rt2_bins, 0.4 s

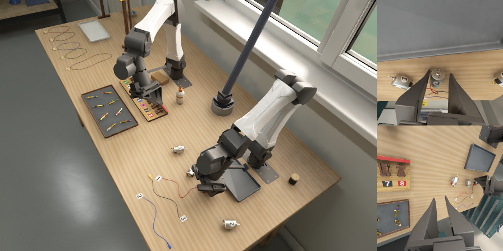R 299 -50 142, -4 49 -87, -35 81 47, 22. L 292 310 15, 37 -8 -92, 34 94 5, 45. Camera 657 628 890, -40 -52 -75, -84 54 6

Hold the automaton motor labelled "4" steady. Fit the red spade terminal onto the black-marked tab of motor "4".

0 128 128 128 128 128 128 179 127 129 169 129 120 128 99
